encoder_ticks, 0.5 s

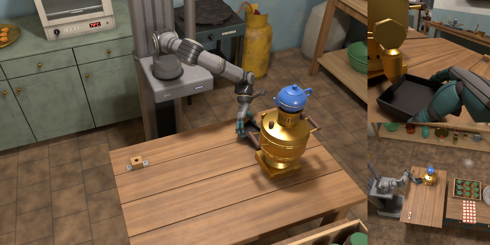R joints 1 67 55 109 67 -84 7, 459 232 848, 48 25 -84, 44 -90 -1, 74, tips 12 -4 105, 18 82 106, 4 83 106. Torso joints 585. Base. Camera 1352 -336 1867, -70 22 -68, 33 94 -4
2054,2814,2675,3293,2805,1089,2130,74,12,-4,105,18,82,106,4,83,106,585,0,0,2048

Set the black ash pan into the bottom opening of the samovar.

1894,2932,2696,2940,2983,951,2119,59,15,28,106,17,58,106,4,74,106,585,0,0,2048
